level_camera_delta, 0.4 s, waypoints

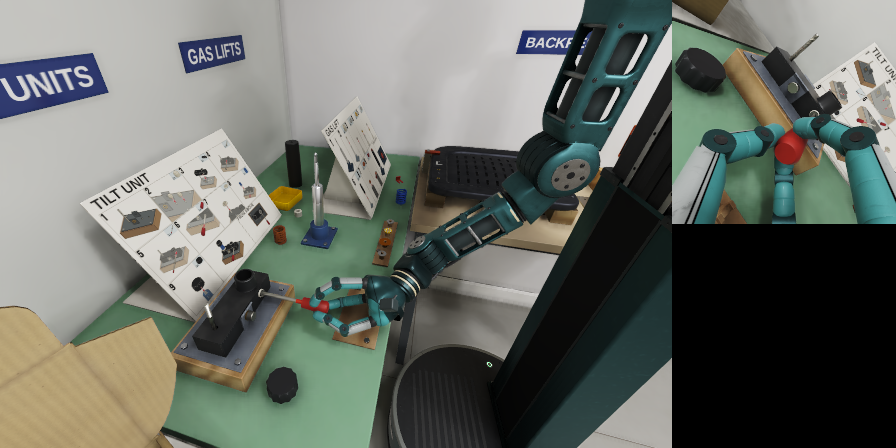R -37 460 383, -98 14 -11, -15 -31 94, 14, tips 0 -8 150, 16 9 151, -16 9 151. Base. Camera 529, -1 57 82, 100 1 0

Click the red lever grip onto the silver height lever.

R498500501500500500509t500518489i460483465m539483468 B500500500
